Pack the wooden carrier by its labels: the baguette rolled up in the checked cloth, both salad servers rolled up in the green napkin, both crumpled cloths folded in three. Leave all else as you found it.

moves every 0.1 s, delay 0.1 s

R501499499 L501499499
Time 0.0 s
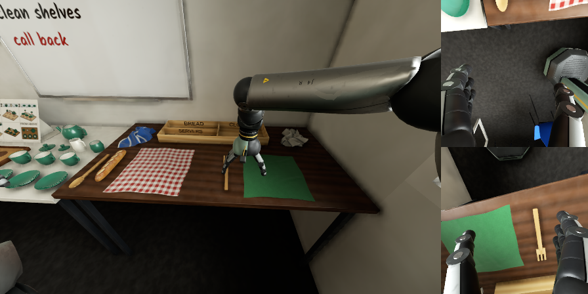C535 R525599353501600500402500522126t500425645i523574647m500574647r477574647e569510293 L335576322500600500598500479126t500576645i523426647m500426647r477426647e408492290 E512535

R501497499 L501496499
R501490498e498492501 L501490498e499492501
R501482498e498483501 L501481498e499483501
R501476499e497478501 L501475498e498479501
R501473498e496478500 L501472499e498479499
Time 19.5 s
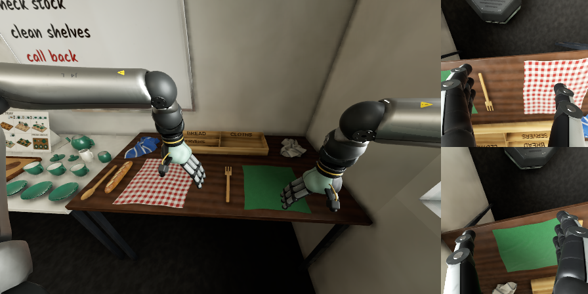C535 R573607322499600501402499521126t500425645i523574647m500574647r477574647e618511266 L467596342499600500402499521126t500576645i523426647m500426647r477426647e403513307 E512535

B516541509
B519549511
B521554512
B523558513
B524562514
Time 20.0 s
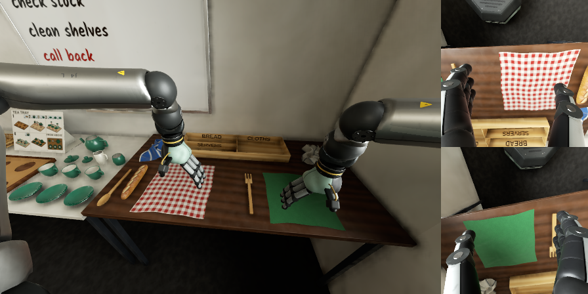C535 R573606321499600500402499521126t500425645i523574647m500574647r477574647e621511263 L467596342500600500402500521126t500576645i523426647m500426647r477426647e406513306 E512535

B525564514
B525564514
B525564515
B524562514
B522558513
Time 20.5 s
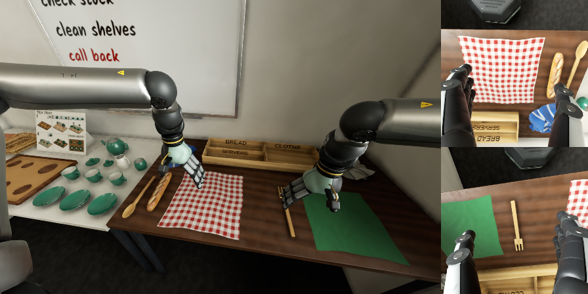C535 R574606321500600500402500521126t500425645i523574647m500574647r477574647e619511265 L467596341500600499402500521126t500576645i523426647m500426647r477426647e403513306 E512535

B521555513
B519548511
B517542509
B514535508
B510526506
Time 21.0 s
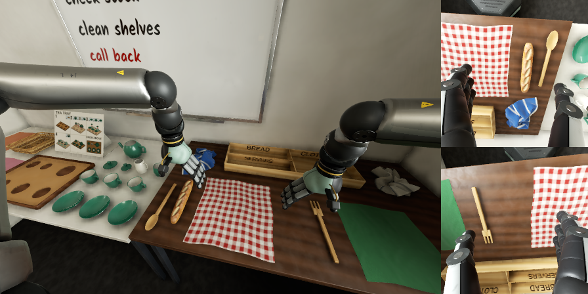C535 R574606321500600500402500521126t500425645i523574647m500574647r477574647e619511265 L468596341500600499402500521126t500576645i523426647m500426647r477426647e404513306 E512535

B507517504
B503508502
hold
hold
hold
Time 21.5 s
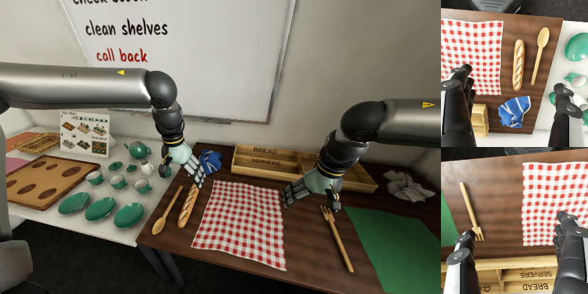C535 R574606321500600500402500521126t500425645i523574647m500574647r477574647e619511265 L468596341500600500402500521126t500576645i523426647m500426647r477426647e403513307 E512535

hold
hold
hold
hold
hold
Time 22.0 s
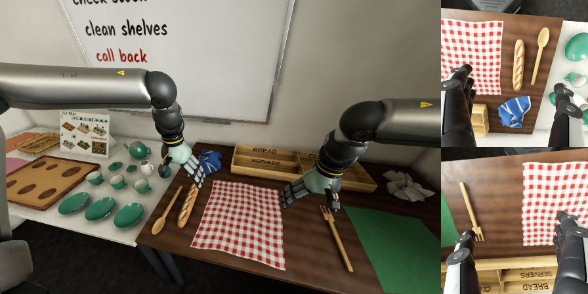C535 R573606321500600500402500521126t500425645i523574647m500574647r477574647e619511265 L467596341500600499402500521126t500576645i523426647m500426647r477426647e403513307 E512535

E496503
E480517
E460535
E449545
E459537
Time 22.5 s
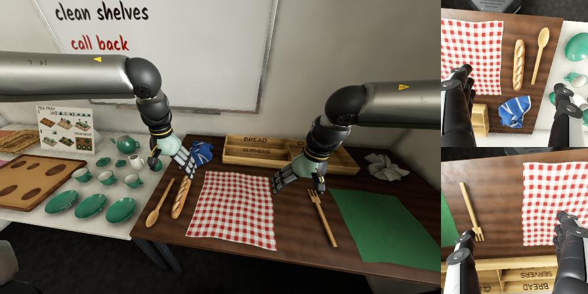C540 R564605329500600500401500511126t500425645i523574647m500574647r477574647e614509277 L456594338500600499401500511126t500576645i523426647m500426647r477426647e396511298 E506540

hold
hold
hold
hold
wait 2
L499510504t500499500i500501500m500501500r500501500e504500504
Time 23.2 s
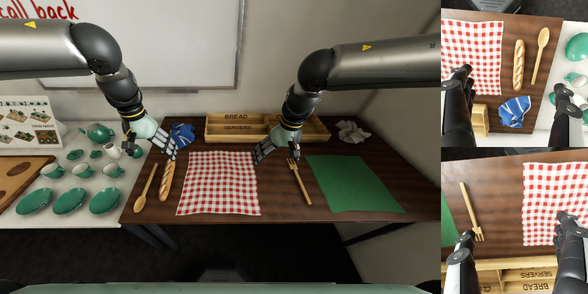C546 R552602336500600500400500500126t500425645i523574647m500574647r477574647e608507291 L445592334500600499400500500126t500576645i523426647m500426647r477426647e389509286 E500546

L497520509t500495500i500505500m500505500r500505500e506500506
L496523511500499500500t500492500i500508500m500508500r500508500e505504508
L496523511t500490500i500510500m500510500r500510500
L497523509501499500500t500490500i500510500m500510500r500510500
L497522508t500491500i500511500m500511500r500511500
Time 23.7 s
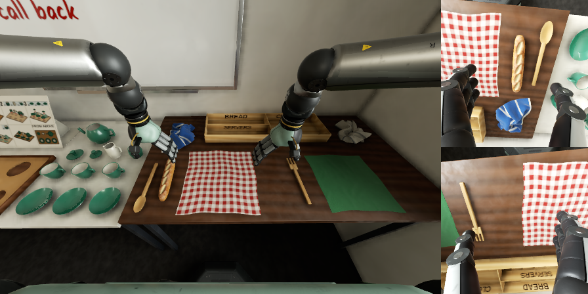C546 R552602336500600500400500500126t500425645i523574647m500574647r477574647e608507291 L443602339500600499400500499117t500568645i523434647m500434647r477434647e390511290 E500546

L496521508t500493500i500511500m500511500r500511500
L497520508500499500500t500494500i500511500m500511500r500511500
L498521508t500494500i500504500m500504500r500504500
L498520506501499500500t500493500i500504500m500504500r500504500
L498519505t500496500i500500499m500500499r500500499
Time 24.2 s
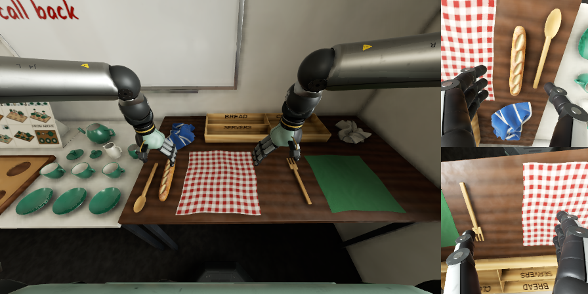C546 R552602336500600500400500500126t500425645i523574647m500574647r477574647e608507291 L442614344500600499400500498091t500558646i523449647m500449647r477449647e391517295 E500546

L498518504t500496500i500505500m500505500r500505500
L498519502t500501499i500501500m500501500r500501500
L499518502501499500500t500498499i500501500m500501500r500501500
L499517501t500497500i500501500m500501500r500501500
L499516500t500485500i500507500m500507500r500507500
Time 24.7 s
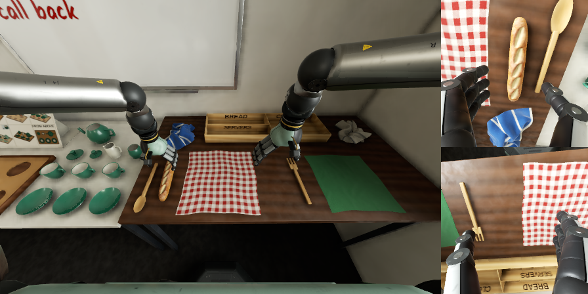C546 R552602336500600500400500500126t500425645i523574647m500574647r477574647e608507291 L441625346500600500400500497085t500554645i523451647m500451647r477451647e392523298 E500546

L500516500t500498500i500499500m500499500r500499500
L500516500i500498500m500498500r500498500
L500516500t500504500e499514505
L500516500
L499515500t500501500
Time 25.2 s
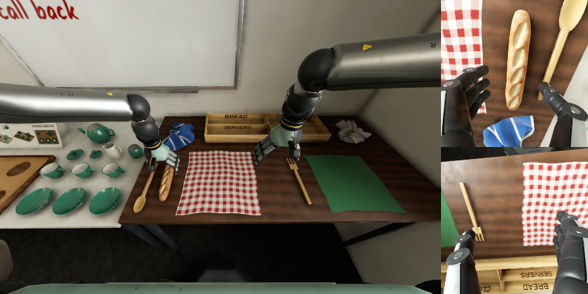C546 R552602336499600500400499500126t500425645i523574647m500574647r477574647e608507291 L440634347500600500400500497080t500550645i523452647m500452647r477452647e391529300 E500546

L499514499
L500514499
L500513500
L500513499
L500511499
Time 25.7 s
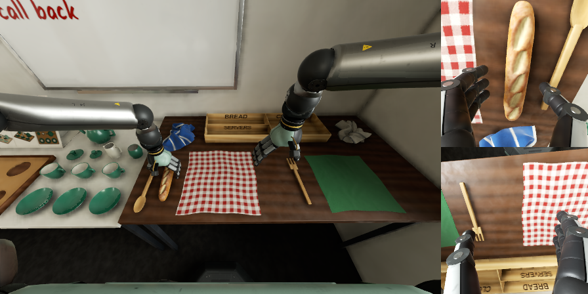C546 R552602336500600500400500500126t500425645i523574647m500574647r477574647e608507291 L440642347500600500400500496081t500550645i523451647m500451647r477451647e392534302 E500546

L500507499
hold
hold
hold
L500501499t500496500i500504500m500504500r500504500
L500503499t500495500i500505500m500505500r500505500
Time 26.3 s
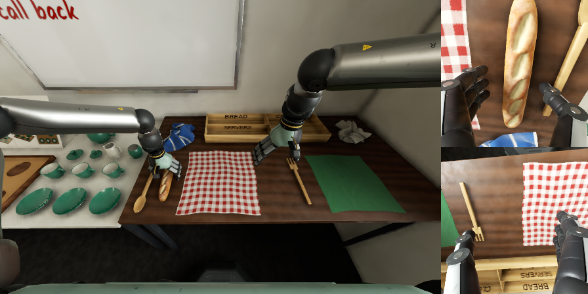C546 R552602336500600500400500500126t500425645i523574647m500574647r477574647e608507291 L440646347500600501400500497082t500550645i523451647m500451647r477451647e392536303 E500546

L500504499i500505500m500505500r500505500
Li500505500m500505500r500505500
L500501499i500505500m500505500r500505500
Li500505500m500505500r500505500
Lt500498500i500505500m500505500r500505500
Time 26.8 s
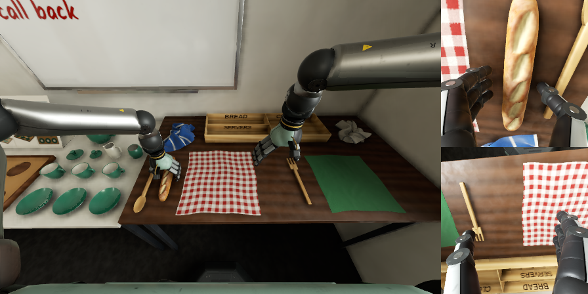C546 R552602336500600500400500500126t500425645i523574647m500574647r477574647e608507291 L440647347500600501400500497071t500546645i523457647m500457647r477457647e392537303 E500546

Lt500497500i500505500m500505500r500505500
Lt500496500i500505500m500505500r500505500
Lt500496500i500505500m500505500r500505500
Lt500496500i500505500m500505500r500505500
Lt500495500i500505500m500505500r500505500
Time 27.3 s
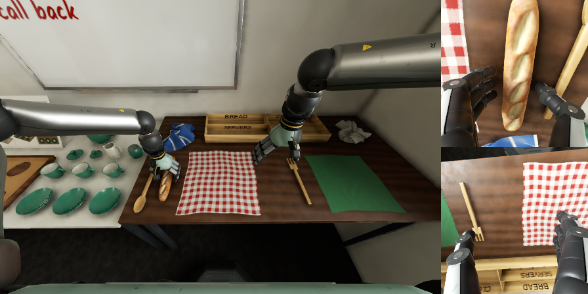C546 R552602336500600500400500500126t500425645i523574647m500574647r477574647e608507291 L440648347500600501400500497061t500543645i523464647m500464647r477464647e392537303 E500546

Lt500495500i500505500m500505500r500505500
Lt500495500i500505500m500505500r500505500
Lt500495500i500505500m500505500r500505500
Lt500495500i500505500m500505500r500505500
Lt500495500i500505500m500505500r500505500
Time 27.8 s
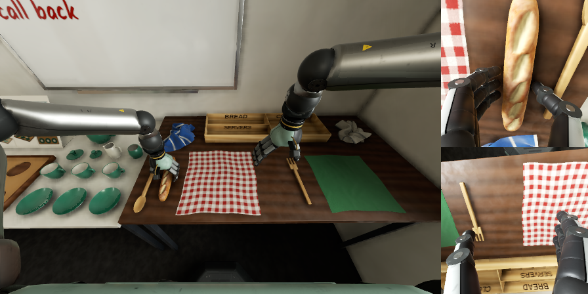C546 R552602336500600500400500500126t500425645i523574647m500574647r477574647e608507291 L440648347500600501400500497048t500537645i523471647m500471647r477471647e392537303 E500546

Lt500494500i500505500m500505500r500505500
Lt500494500i500505500m500505500r500505500
Lt500499500i500505500m500505500r500501500
Li500502500m500500499
Lt500494498m500502499r500503499
Lt500489498i500503499m500504499r500505499
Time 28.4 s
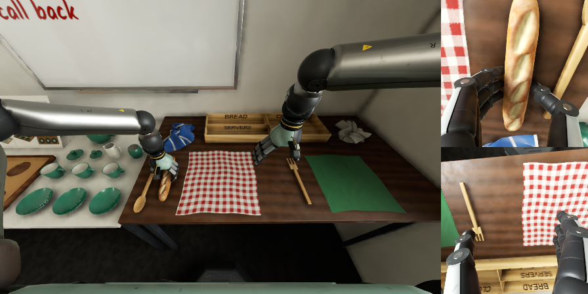C546 R552602336500600500400500500126t500425645i523574647m500574647r477574647e608507291 L440647347500600501400500497039t500533646i523478647m500477647r477475647e392537303 E500546

Lt500486496i500505498m500506498r500507498
Lt500487497m500506499
Li500506498r500507498
hold
hold
L502487499500501500500
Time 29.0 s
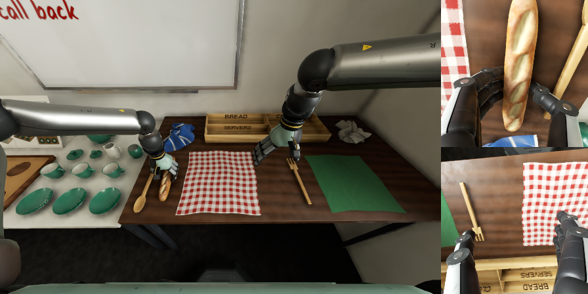C546 R552602336500600500400500500126t500425645i523574647m500574647r477574647e608507291 L440648347500600501400500496036t500531645i523478646m500477647r477476647e392537303 E500546

L503475499
L504471499500501500500
L505474499500502500500
L506479500
L507482500500503500500
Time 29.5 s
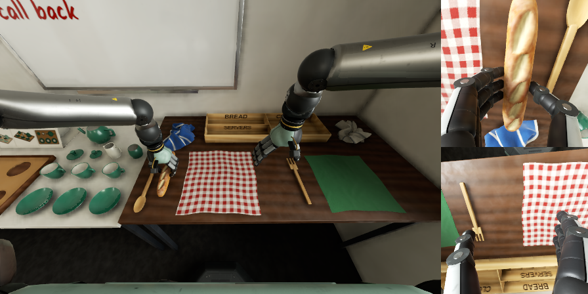C546 R552602336500600500400500500126t500425645i523574647m500574647r477574647e608507291 L442636347500600501400500499036t500531645i523478646m500477647r477476647e392532302 E500546

L509486501499508500500
L512489501499513500500
L515491501500516500500
L518492501500516500500
L521492502500517500500
